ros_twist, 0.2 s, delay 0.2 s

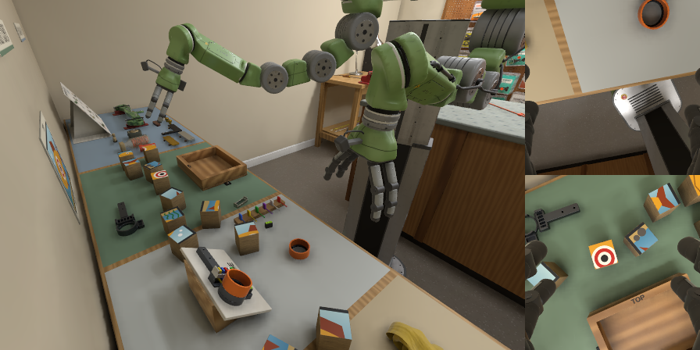R 591 -692 1182, 37 -34 -86, -68 -73 0, 104, tips 18 -60 147, 18 60 147, -18 60 147, -18 -60 147. L 627 4 1126, 2 -9 -100, -53 -85 6, 126, tips 18 74 147, 18 -74 147, -18 -74 147, -18 74 147. Base. Camera 1118 88 1430, -72 -48 -50, -55 84 0

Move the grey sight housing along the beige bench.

right_twist: {linear: {x: 0.000, y: 0.002, z: 0.002}, angular: {x: 0.00, y: 0.00, z: 0.00}}
right_gripper: {position: 0.104}
right_thumb: {thumb_x: 0.000, thumb_y: 0.000, thumb_z: 0.000}
right_index: {index_x: 0.000, index_y: 0.000, index_z: 0.000}
right_middle: {middle_x: 0.000, middle_y: 0.000, middle_z: 0.000}
right_ring: {ring_x: 0.000, ring_y: 0.000, ring_z: 0.000}
left_twist: {linear: {x: 0.000, y: 0.002, z: 0.000}, angular: {x: 0.00, y: 0.00, z: 0.00}}
left_gripper: {position: 0.126}
left_thumb: {thumb_x: 0.000, thumb_y: 0.000, thumb_z: 0.000}
left_index: {index_x: 0.000, index_y: 0.000, index_z: 0.000}
left_middle: {middle_x: 0.000, middle_y: 0.000, middle_z: 0.000}
left_ring: {ring_x: 0.000, ring_y: 0.000, ring_z: 0.000}
cmd_vel: {linear: {x: -0.049, y: -0.105}, angular: {z: 0.16}}
